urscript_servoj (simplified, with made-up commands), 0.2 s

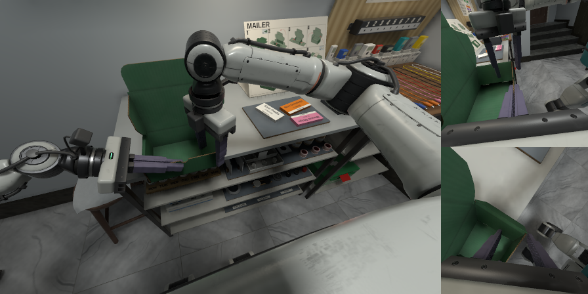R joints 86 27 -77 106 88 -102 144, 422 -85 55, 3 0 -100, -92 -40 -3, 70. L joints 76 55 -91 112 -47 36 -66, 409 14 53, -1 -89 -45, -100 2 0, 3. Torso joints 221. Base. Head -18 49. Camera 144 -24 407, 62 -20 -76, -31 -95 0
right: servoj([1.5047, 0.4798, -1.3410, 1.8487, 1.5371, -1.7754, 2.5165])
right: rq_move(115)
left: servoj([1.3293, 0.9607, -1.5891, 1.9537, -0.8203, 0.6350, -1.1467])
left: rq_move(250)
set_torso([0.221])
set_base([0.000, 0.000, 0.0000])
set_head([-0.3131, 0.8564])

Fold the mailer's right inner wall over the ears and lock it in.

right: servoj([1.4758, 0.5171, -1.3466, 1.8501, 1.5357, -1.7632, 2.2804])
left: servoj([1.3263, 0.9603, -1.5846, 1.9507, -0.8122, 0.6409, -1.1519])
left: rq_move(255)
set_base([0.000, 0.000, -0.0003])
